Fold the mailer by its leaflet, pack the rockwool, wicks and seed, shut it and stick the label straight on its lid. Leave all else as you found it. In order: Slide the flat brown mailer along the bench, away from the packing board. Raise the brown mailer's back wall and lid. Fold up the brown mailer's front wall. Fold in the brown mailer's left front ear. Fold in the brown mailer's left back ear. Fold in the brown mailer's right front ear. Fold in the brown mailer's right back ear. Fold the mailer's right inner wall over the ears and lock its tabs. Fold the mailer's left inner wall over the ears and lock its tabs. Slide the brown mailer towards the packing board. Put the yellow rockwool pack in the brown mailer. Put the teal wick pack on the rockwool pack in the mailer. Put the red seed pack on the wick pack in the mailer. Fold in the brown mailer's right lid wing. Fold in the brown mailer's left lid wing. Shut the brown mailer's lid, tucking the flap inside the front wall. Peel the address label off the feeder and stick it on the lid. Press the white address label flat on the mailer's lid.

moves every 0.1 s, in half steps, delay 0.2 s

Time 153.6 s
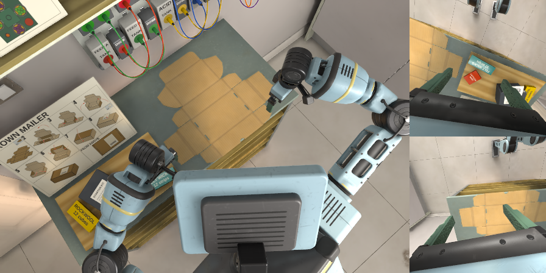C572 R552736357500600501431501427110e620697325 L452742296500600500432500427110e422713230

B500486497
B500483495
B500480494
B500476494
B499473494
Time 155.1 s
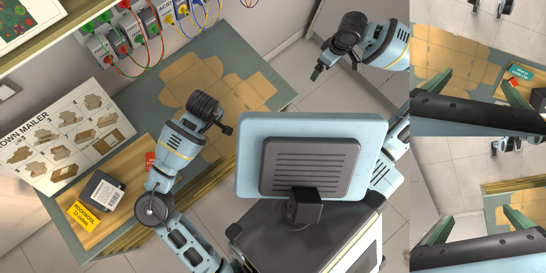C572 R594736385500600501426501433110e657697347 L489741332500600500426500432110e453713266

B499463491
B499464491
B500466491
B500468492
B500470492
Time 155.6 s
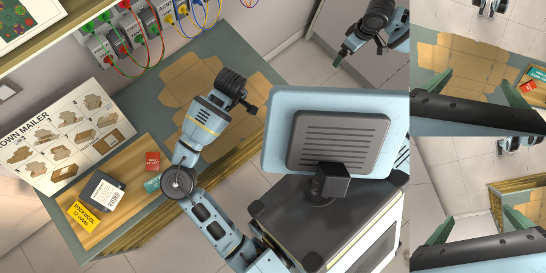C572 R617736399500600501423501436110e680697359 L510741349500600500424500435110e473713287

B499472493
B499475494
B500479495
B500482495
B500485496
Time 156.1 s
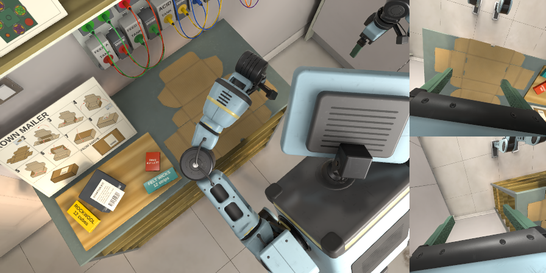C572 R631736407500600501422501438110e694697366 L523741360500600500422500437110e485713299

B500489497
B500493498
hold
hold
hold
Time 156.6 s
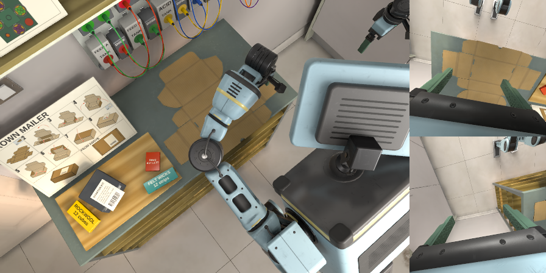C572 R637736410500600501421501438110e699697368 L528741365500600500422500438110e489713303

hold
hold
L491520486500500500482e480498481
L478544470500500500460e460492460
L467558459500500500465e452488448
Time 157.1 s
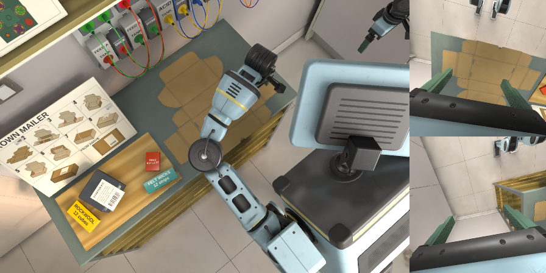C572 R637736410500600501421501438110e699697368 L528742364500600500422500438109e489713303

L465564454500500500460e450504448
L465568452500500500469e452526453
L465570454500500500460e454538454
L463570453500500500473e457540452
L465566454500500500470e462534450
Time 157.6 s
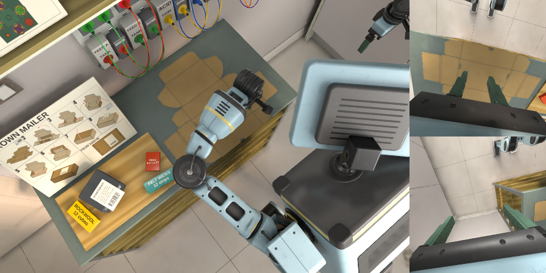C572 R637736410500600501421501438110e699697368 L518761351500600500422500438030e475716289

L470560458
L475550466
L485530479
hold
hold
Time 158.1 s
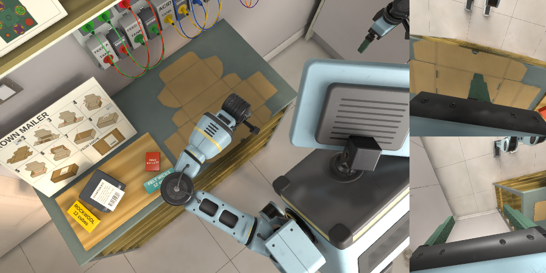C572 R637736410500600501421501438110e699697368 L511775341500600500422500438000e467723278

hold
hold
R499502502499502502500
R500504504500506504500
R501506507499510508500
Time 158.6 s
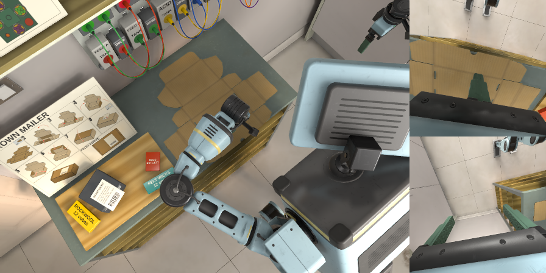C572 R637736410500600500421500439110e699697368 L511775341500600500422500438000e467723278

R501508509497514512500
R500512511497516514500
R499516514496520516500
R495520517493524519500
R490522520491526522500
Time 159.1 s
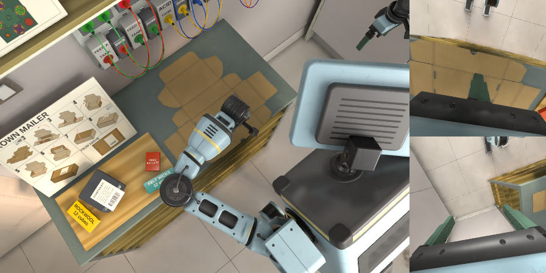C572 R637739413489599499414490450110e702705369 L511775341500600500422500438000e467723278

R486526520490528524500
R478528522488528525500e507572516
R471530523485530526500e497578523
R462532526481530527500e490580524
R449530525478530528500e482578529
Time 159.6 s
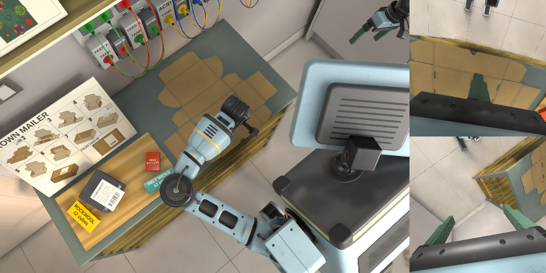C572 R632746418466594494409465476110e704721373 L511775341500600500422500438000e467723278

R437530522476528527500e473576530
R425528522473526526500e460574536
R410528520469526524500e448572539
R401526516468524522500e439566540
R392526513465522518500e428560540
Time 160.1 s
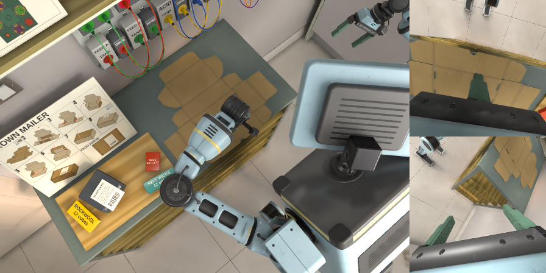C572 R616753424444581486417444507110e697738380 L511775341500600500422500438000e467724278

R380524508462520515500e416552542
R372522503461518510500e408542541
R365522493462516504500e401534538
R361518486464514499500e396524534
R356516477464512494500e391512530
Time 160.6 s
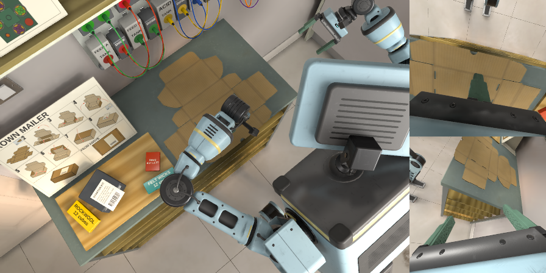C572 R581760426430565471430444544110e671755393 L511775341499600500422500438000e467723278

R356512468467512491500e389504525
R360508461470510488500e390496516
R366506453474510485500e392486511
R371504446479510483500e394478507
R380502445484510481500e399474500
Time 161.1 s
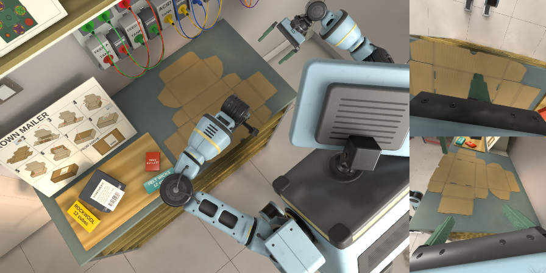C572 R543762416432561459431468565110e641755399 L511775341499600500422500438000e467723278

R390504445487510480500e403472494
R399504445491510479500e412466489
R409508447494510478500e416466484
R422508454497512480500e423466482
R432510460499512480500e433468480
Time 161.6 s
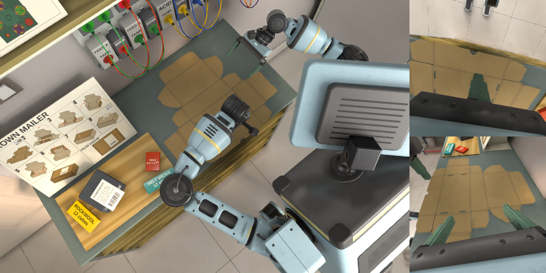C572 R514764402441569457433489574110e615747396 L511775341500600500422500438000e467723278

R442510466501512481500e442470477
R450510469502512484500e449474477
R458508475503512486500e456476480
R467508480504510489500e466480482
R474504485504508491500e473484483
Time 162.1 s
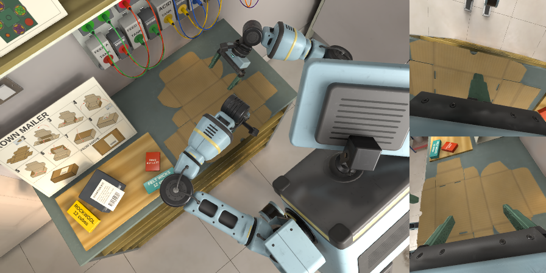C572 R499766393449578464441499581110e599739390 L511775341500600500422500438000e467724278

R480502490503508493500e477486487
R486504492502506494500e487490490
R493502497
hold
hold
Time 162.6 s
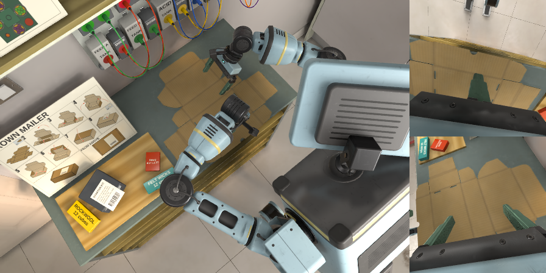C572 R494767390452582469446501584110e593736387 L511775341500600500422500438000e467724278

R496518500502500501476 L490524504501498498500
R493536501502500501460 L482548508
R490552503500500500460 L484562507
R491556505500500500460 L494562504
R494554504 L500552500
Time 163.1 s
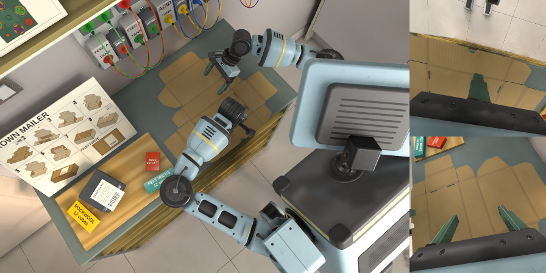C572 R493772390452582469446500584083e593738387 L509781342500600500422501437000e467727278

R497550501 L500538500500500500500
R500544500 L500520500
R499540502
R499526502
hold
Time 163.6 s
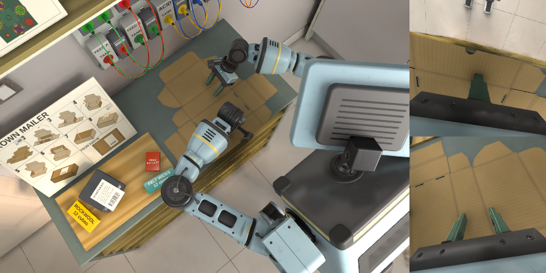C572 R492786391451582469446500584050e591746384 L508790343500600500422500437000e467732278

hold
L500518500
R499508502 L502520501
R510508508 L510520506
R523508513 L525520512
R540508523e543502528 L543520522
R553508530 L558520527
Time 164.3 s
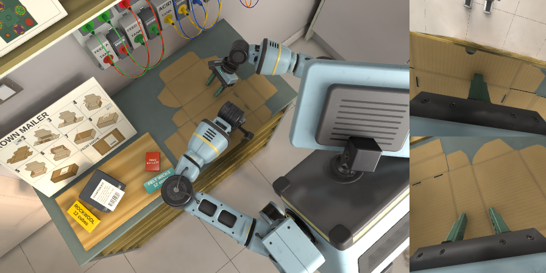C572 R492786391451582469446499584050e592746385 L509790343500600500422500437000e467732278

R560508533 L565520530e530504549
R560508533 L565520530
R559508530501498498500 L562520529
R557508529 L561520526
R548506526 L553520523
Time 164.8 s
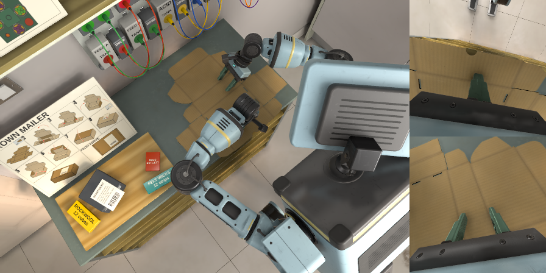C572 R506786398451581469446499584050e605747392 L523790350500600500422500437000e473731289

R535506520 L541516516
R519506512 L525502512
R509508506 L514484503
R504514501 L512474487506498502500
R503518503 L514474469509498506500
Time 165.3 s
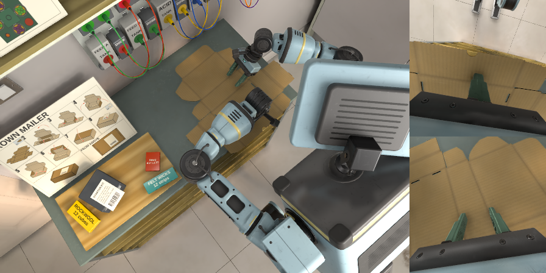C572 R515786402451581469445499584051e615748396 L532789354500600500422500437000e480731298

R503520503 L526488452513500510500
L532500442518500514500
L532506442516500513500
L528506451513500512500
L516504472508500507500
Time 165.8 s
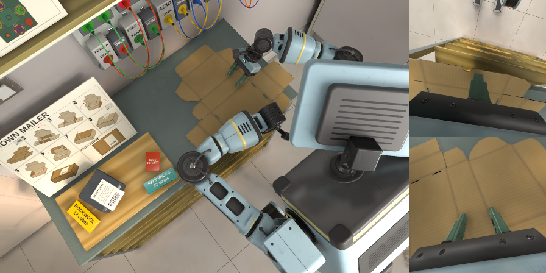C572 R515786402450581469445499584051e615749396 L539786341490599513423501437000e478728295

hold
hold
hold
hold
hold
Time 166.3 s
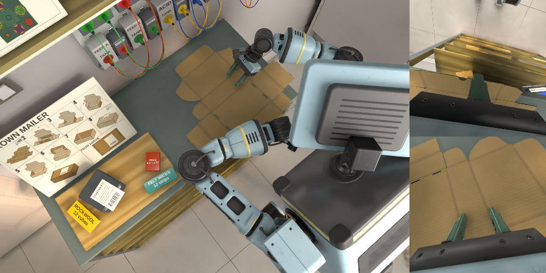C572 R515786402450581469445499584051e615749396 L541786338487598516423500437000e479727296

hold
L499502504
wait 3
L501514509517496516500
L500526515537492532500
L500534517543492537500
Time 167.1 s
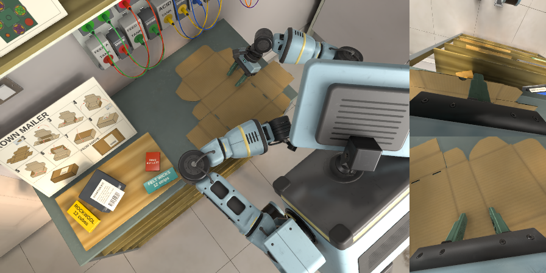C572 R515786402450581469445499584051e615749396 L541786338487598516423500437000e479727296

L495534517540494533500e549500545
L487526521529498525500
L480514524517500516500
L482492519505500504500
L488470513494500493500
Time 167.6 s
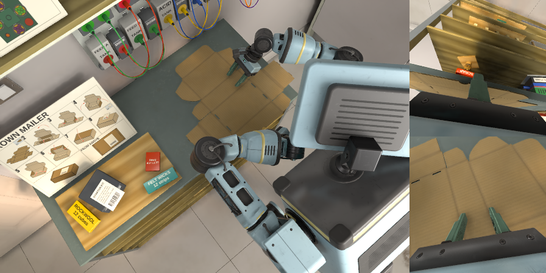C572 R515786402450581469445499584051e615749396 L540794342460580545426500433000e490727306

L491462512476500480500
L492462510463500468500
L492460510471500471500
L491462512486500486500
L490464513508500507500
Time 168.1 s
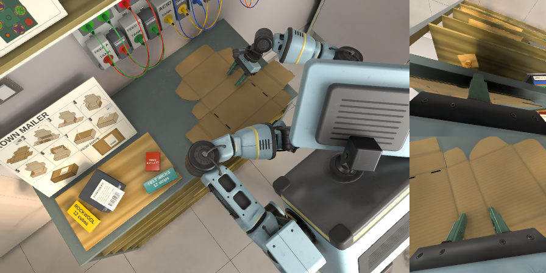C572 R514786403450581469446499584050e615749396 L538786345471590532426500433000e482722299

L490462515526500521500
L489456517530500527500
L484448517527500524500
L477436525516500515500
L469426535
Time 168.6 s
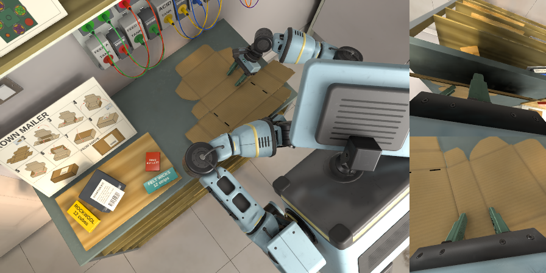C572 R514786403450581469446499584050e615749396 L535775348460581544426500433000e485714300

L461424545
L457430549500500500500
L458444546
L462454541
L477476525
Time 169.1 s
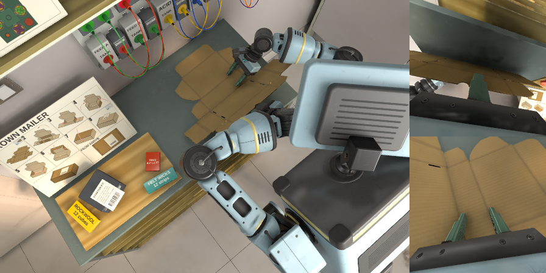C572 R514786403450581469446499584050e615749396 L527758357457577547426500433000e483706295

L491492512
hold
hold
L515518484492500493500
L530538467484500485500
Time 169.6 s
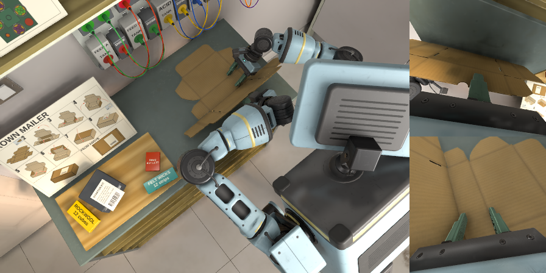C572 R514786403450581469446499584050e615749396 L522752362457577547426500433000e482704293

L541556456476500480500
L545564451470500473500
L546560449465500469500
L543546452462500465500
L535506462465500469500e496518500
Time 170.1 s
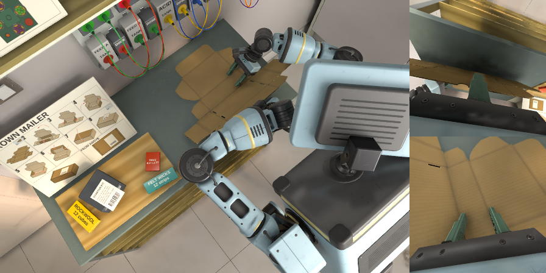C572 R514786403450581469446499584050e615749396 L531764352472591531426500433000e481713295

R504516500501500496495 L522466477473502476514e498490495
R499494502 L503456499486506488500e497484492
R493466506501500498489 L484468517501510498536
R492436514499500502500 L475486529512516507500
R499424525498502506487 L471500534521522513539
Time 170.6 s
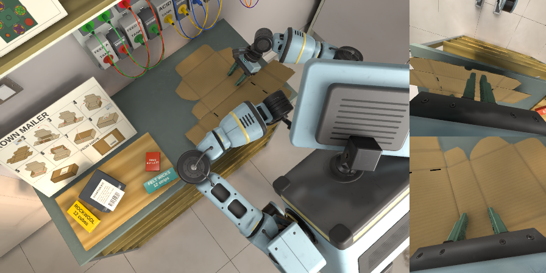C572 R514785403451582469446500584039e614747396 L537761346492599510424501435021e479713294

R519444551492504514500e522482509 L471510536524524516500
R536468572487508523486e542502513 L470514538524526516533
R548482586485510526500 L471522540526526515500
R549488587485510526489 L471532540528528516510
R542496579485510526500 L477550536531530514500
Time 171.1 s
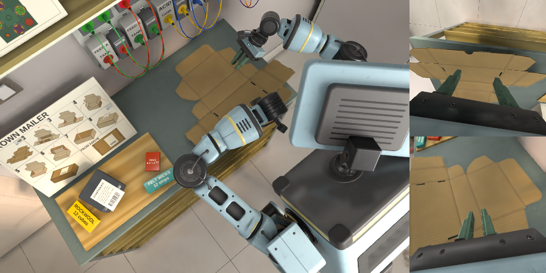C572 R519771415440573466450499586010e620744398 L529762355485594531412501453087e476715290

R530510570485512526500 L483566532534530512500
R516534558487518527500 L490578524537526510500
R501552546489522528500 L499578514539522511500
R496558537490522526500 L505566504534514507500
R494552530491518522500 L505552498525508503500
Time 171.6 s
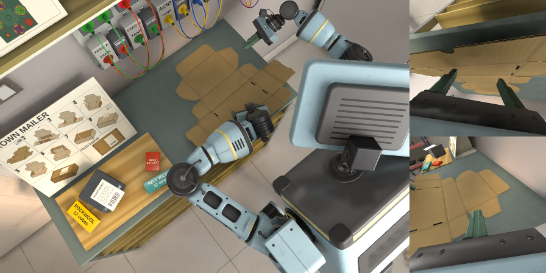C572 R527772433422553465459499591000e624751398 L524776363485580558403501475091e471726285

R495530517495510513500 L503540497512502503500
L501534496
L501524498500500500500
hold
hold
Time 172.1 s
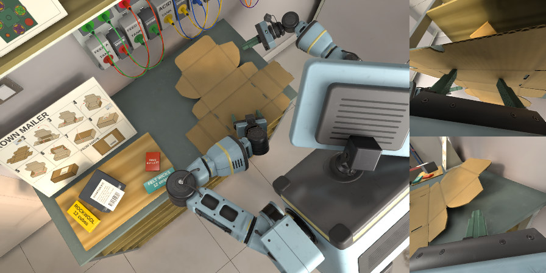C572 R526782439411537473470500595000e624760395 L525788363486565574402500482091e469739281

hold
hold
hold
R497502501
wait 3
R481502488
R465504473
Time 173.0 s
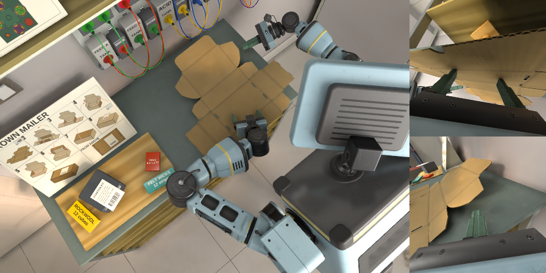C572 R525782439411537473470500595000e623760395 L525788363487565575402500483091e469739281

R457506463500500500500e497508497
R455504462
R453500462
R454496458
R470486458499496502500
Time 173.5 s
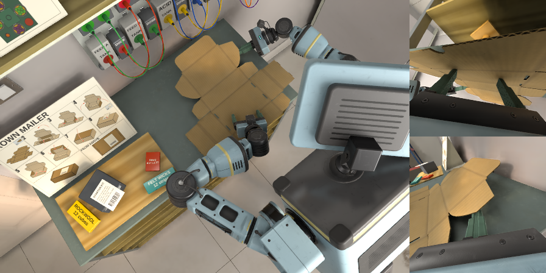C572 R517783432411537473471499596000e622762394 L525788363487565575402500483091e469739281

R486474460498490506500
R509454462498478506500
R524436462499468504500
R534426458499464502500
R543428452499466502500
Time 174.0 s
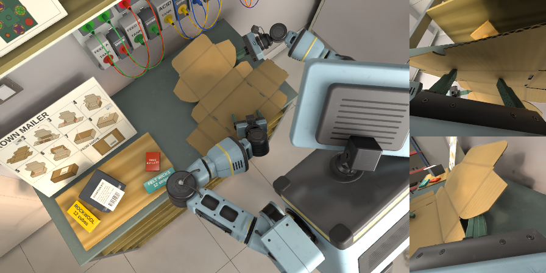C572 R513776420414535463460500592000e622761394 L525788364487565575402500483091e469739281

R550440445499474502500e543482515
R557452439499482502500
R559470433
R560486431
R556502430498496499500 L497536497
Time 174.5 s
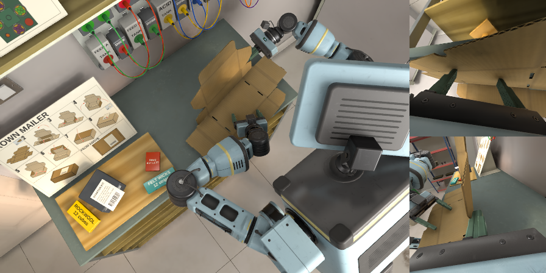C572 R525762408424534445441499581000e631758397 L525787364485564575402498483090e469738282

R546512432
R535518439
R525520448
R510514463
R496508490
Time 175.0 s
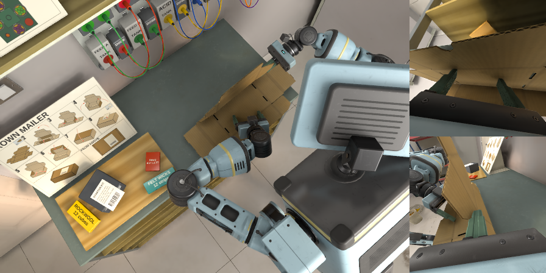C572 R541764393423533446442497581000e654763395 L526787362484565574402497481091e469739282

R479496520e472488510
R461484545
R442482563
R435486571
R435500571
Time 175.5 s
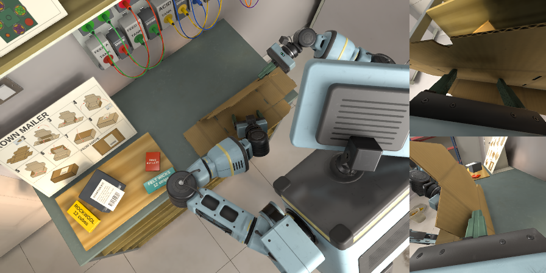C572 R536762395425534443440499580000e644760397 L525788363486565575402500482091e469739281

R440514569
R451526562
R465530555
R487530553
R507526557
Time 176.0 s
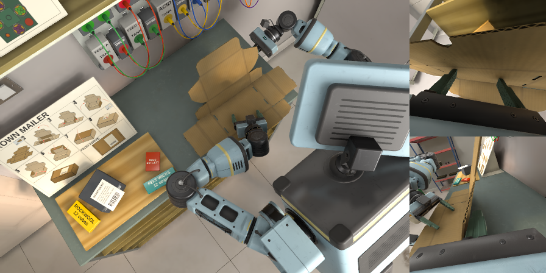C572 R522762410425534443439499579000e625756397 L525788363487564575402500483091e469739281

R535520564
R556512565501500498510
R567504548505498493507
R569494521508496490512
R564486491510496487500e589502520
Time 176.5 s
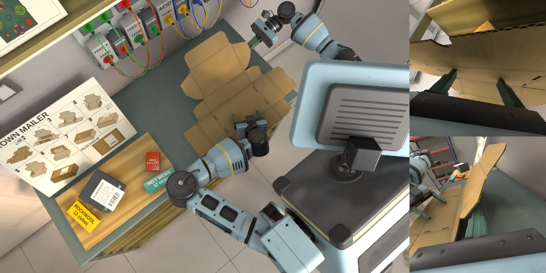C572 R529767427425534443439499579010e617750396 L525788363487564575402500483091e469739281

R558482469513494484500
R550482455513492484508
R541482441517492479500
R527484427521492474500
R500488414525494469500
